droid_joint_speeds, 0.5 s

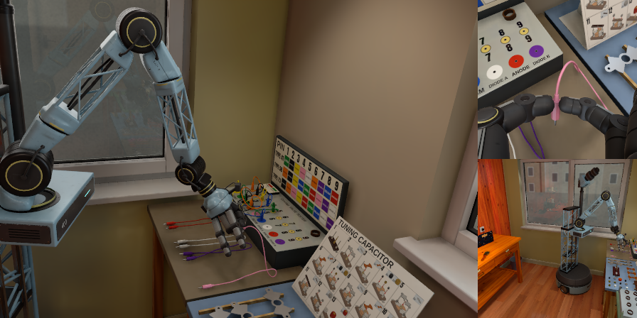R joints -18 34 2 131 38 -30 82, 699 142 898, 68 -7 -73, -20 -98 -9, 5, tips 0 -16 157, 30 115 165, 0 12 160, -30 116 164. Torso joints 501. Base. Camera 609 -1118 1631, 4 93 -35, 100 -2 8

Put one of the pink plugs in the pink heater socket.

[-0.37, 0.38, -0.10, -0.28, 0.24, -1.10, 0.02, 1.00, 0.000, 0.000, 0.000, 0.000, 0.000, 0.000, 0.000, 0.000, 0.000, 0.000, 0.000, 0.000, 0.000, 0.000, 0.000, 0.000]
